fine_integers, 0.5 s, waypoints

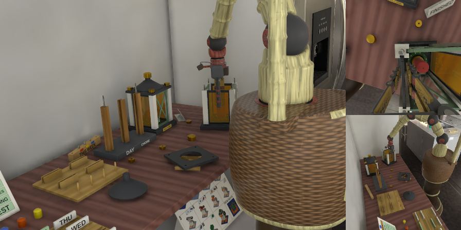R 530 -413 130, -1 0 -100, 42 -91 0, 19. Base. Camera -476 1175 697, 60 -74 -31, -79 -61 -7
52960,-41262,12985,-30634,-6819,103,1902,0,0,0

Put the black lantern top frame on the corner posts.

52795,-39685,25718,-30583,-7225,43,5499,7,13,2
